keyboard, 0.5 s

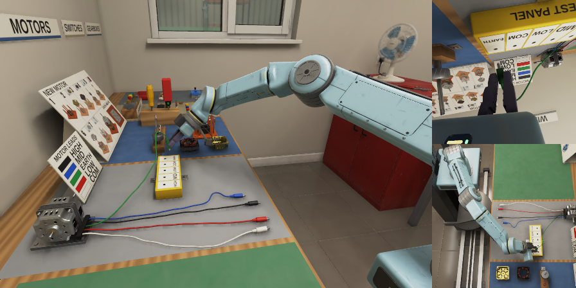R -145 336 692, -69 68 -25, 33 -2 -94, 11. Camera 1231, 0 44 90, 100 -1 0

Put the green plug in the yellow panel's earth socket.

> a13 f6 s1 k2 j6 x11
